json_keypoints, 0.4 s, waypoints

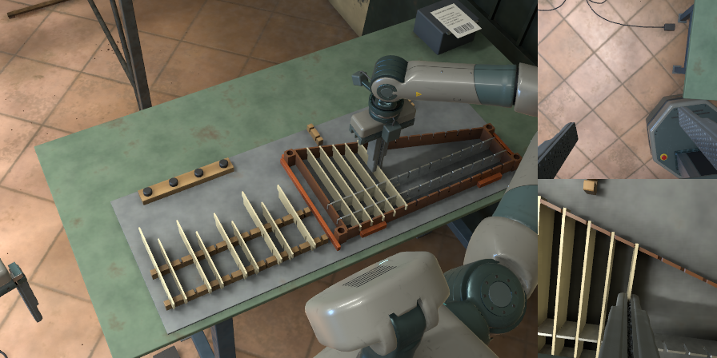R 500 -469 42, 0 0 -100, -21 -98 0, 2. L 505 364 238, 0 0 -100, 0 -100 0, 128. Base. Camera -139 324 1257, 49 -38 -79, -61 -79 0
{"right": {"points": [500.2, -468.9, 162.4, 502.5, -458.1, 42.4, 497.9, -479.6, 42.4]}, "left": {"points": [505.3, 363.6, 358.4, 505.1, 289.6, 238.4, 505.0, 437.6, 238.4]}, "base": [0.0, 0.0, 0.000]}

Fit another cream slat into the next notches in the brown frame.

{"right": {"points": [500.1, -468.3, 155.8, 502.3, -458.7, 35.8, 498.2, -478.3, 35.8]}, "left": {"points": [505.2, 363.7, 358.4, 504.9, 289.7, 238.5, 504.8, 437.7, 238.4]}, "base": [0.0, 0.0, 0.001]}
